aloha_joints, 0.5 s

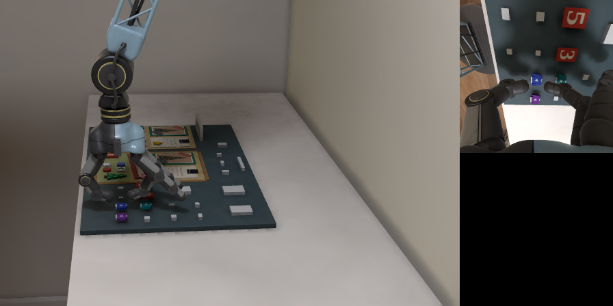R joints 9 77 1 124 2 -23 -4, 438 -52 890, 3 0 -100, 99 -12 3, 26, tips 0 -26 158, 30 123 158, 0 24 160, -30 125 157. Torso joints 903. Camera 249 -1532 1542, 26 90 -34, 96 -27 3
[0.162, 1.344, 0.019, 2.160, 0.037, -0.394, -0.067, 0.17, 0.000, -0.026, 0.158, 0.030, 0.123, 0.158, 0.000, 0.024, 0.160, -0.030, 0.125, 0.157, 0.903]

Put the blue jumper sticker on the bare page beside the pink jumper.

[0.159, 1.364, 0.019, 2.141, 0.040, -0.396, -0.066, 0.17, 0.000, -0.026, 0.158, 0.030, 0.126, 0.156, 0.000, 0.024, 0.160, -0.030, 0.125, 0.157, 0.903]
